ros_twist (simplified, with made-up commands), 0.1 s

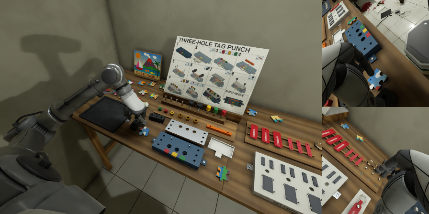R 480 -427 1049, 0 0 -100, 99 14 0, 104, tips 9 -10 133, 25 112 135, 7 113 135, -11 113 131. L 461 348 896, 1 11 -99, 9 99 11, 30, tips 14 -18 123, 16 -83 124, 7 -47 80, -11 -43 71. Base. Head 28 42. Camera 128 39 1385, 66 35 -67, 47 -88 0

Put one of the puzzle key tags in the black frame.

right_twist: {linear: {x: 0.000, y: 0.000, z: 0.000}, angular: {x: 0.00, y: 0.00, z: 0.00}}
right_gripper: {position: 0.104}
right_thumb: {thumb_x: 0.000, thumb_y: 0.000, thumb_z: 0.000}
right_index: {index_x: 0.000, index_y: 0.000, index_z: 0.000}
right_middle: {middle_x: 0.000, middle_y: 0.000, middle_z: 0.000}
right_ring: {ring_x: 0.000, ring_y: 0.000, ring_z: 0.000}
left_twist: {linear: {x: 0.033, y: -0.065, z: -0.014}, angular: {x: -0.09, y: 0.02, z: -1.25}}
left_gripper: {position: 0.030}
left_thumb: {thumb_x: 0.000, thumb_y: 0.000, thumb_z: 0.000}
left_index: {index_x: 0.000, index_y: 0.000, index_z: 0.000}
left_middle: {middle_x: 0.000, middle_y: 0.000, middle_z: 0.000}
left_ring: {ring_x: 0.000, ring_y: 0.000, ring_z: 0.000}
cmd_vel: {linear: {x: 0.000, y: 0.000}, angular: {z: 0.00}}
head: {pan: 0.00, tilt: 0.00}
